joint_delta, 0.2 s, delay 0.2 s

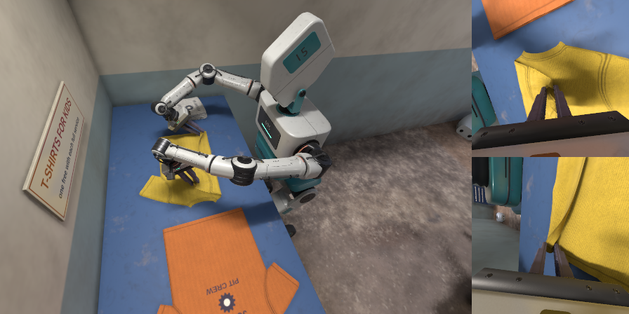R joints 105 32 -122 67 -44 112 -57, 398 -259 30, -71 5 -71, 70 -5 -71, 19. L joints 101 1 -108 44 124 -103 -52, 498 52 29, -38 2 -93, 92 -6 -38, 19. Torso joints 206. Base. Camera 564 619 858, -27 -60 -76, -94 33 8

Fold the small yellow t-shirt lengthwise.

R500495504483492500490501 L500491501480491502490501
